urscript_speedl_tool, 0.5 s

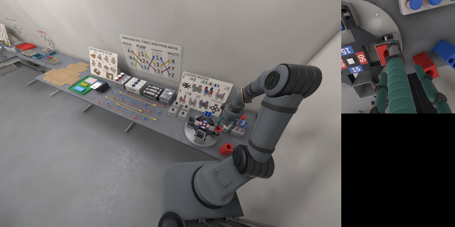R 357 680 404, 0 100 -1, 100 0 8, 71. Base. Camera 1632, 0 79 61, 100 0 0

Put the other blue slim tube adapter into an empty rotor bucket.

speedl(in_tool([-0.169, 0.138, 0.031, 0.00, 0.02, -0.15]), a=5)
rq_move(114)
set_base([0.000, 0.000, 0.000])
